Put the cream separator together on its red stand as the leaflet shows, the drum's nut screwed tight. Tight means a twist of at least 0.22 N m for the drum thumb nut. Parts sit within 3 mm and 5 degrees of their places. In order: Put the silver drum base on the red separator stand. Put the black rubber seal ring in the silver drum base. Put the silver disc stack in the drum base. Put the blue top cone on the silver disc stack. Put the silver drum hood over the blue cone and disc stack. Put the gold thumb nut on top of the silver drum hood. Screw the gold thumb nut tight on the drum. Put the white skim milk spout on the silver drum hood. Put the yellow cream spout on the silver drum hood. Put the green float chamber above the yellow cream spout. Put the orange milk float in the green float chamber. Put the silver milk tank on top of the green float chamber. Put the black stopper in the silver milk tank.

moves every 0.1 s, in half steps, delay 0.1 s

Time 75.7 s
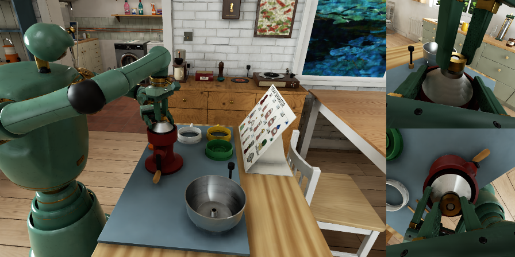C527 R469591452500600499436499423033e430550393 L468596451543516411410501457079e420601567

R503498499500608500500
R501498498500608500500
R501498498498608499500
R501498498498608499500e505520503
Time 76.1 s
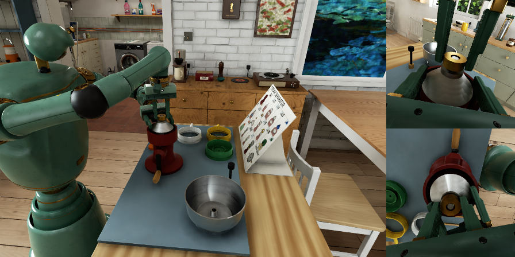C527 R469591452500600499400500493033e431552393 L468596451543516411410501457079e420601567

R501498498498606499500
R501498498501606498500
R501498498501600498500
R501498498500562500500
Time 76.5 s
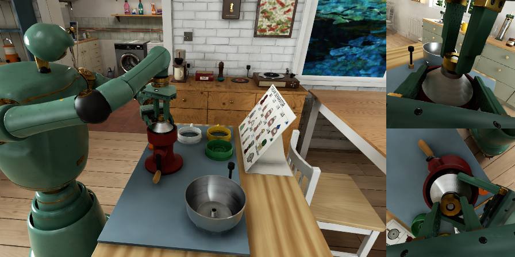C527 R469591452500600499426501567033e432557394 L468596451542516411410501457079e420601567

R501498498498522499500
hold
hold
R501498498500484500514
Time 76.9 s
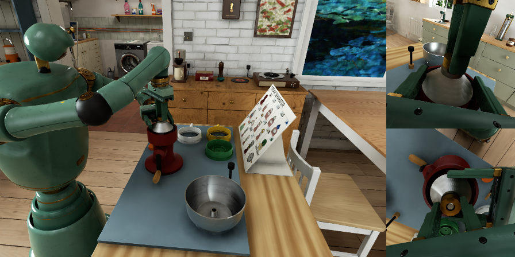C527 R469591452500600499439501579033e432557394 L468596451542516411410501457079e420601567

R501498498500464500509
R500498500500432500500
R499500502500406500500
R500500500500396500500
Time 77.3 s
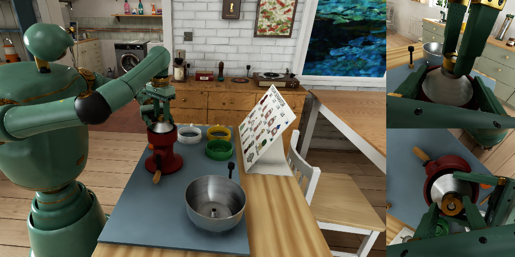C527 R469590452500600499415501552042e431554393 L468596451543516411410501457079e420601567

R500500500500394500500
R500500500500394500500e497488498
R500500500501392498500
R500498500500392500500
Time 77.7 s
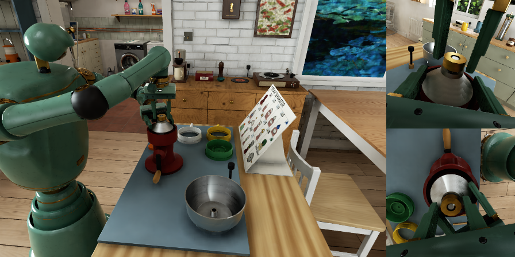C527 R469591452500600499403500475042e431551393 L468596451543516411410501457079e420601567

R500498500500394500500
R502500501500394500500
R500500500500394500500
R500500500502394501500
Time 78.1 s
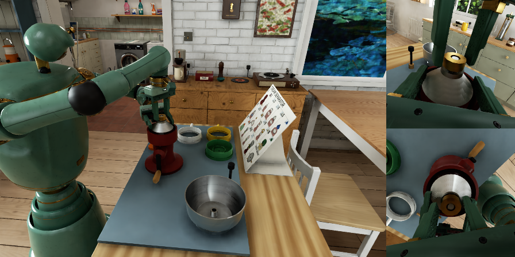C527 R469591452500600499451499413042e429548393 L468596451543516411410501457079e420601567

R500500500502394501500
R500500500500394500500
R500498500500394500500e498492503
R500498500500394500500
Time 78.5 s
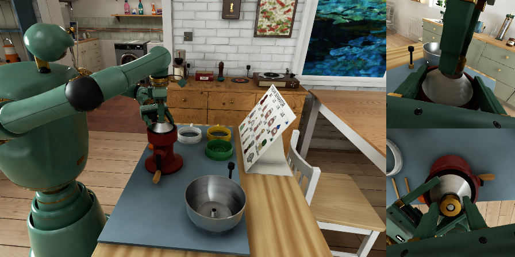C527 R469591452500600499528499404042e429545393 L468596451543516411410501457079e420601567

R502500501500394500500
R500500500502392501500
R500500500502392501500
R500500500500394500500
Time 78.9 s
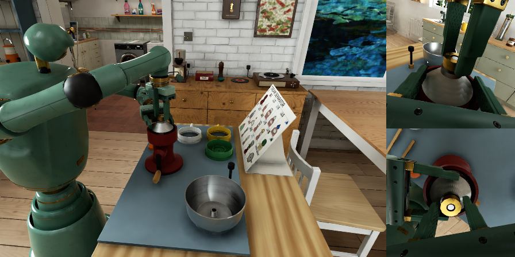C527 R469590452500600499589500454042e428543393 L468596451543516411410501457079e420601567

R500500500500394500500
R500500500500394500500
R500500500502394501500
R502500501502394501500
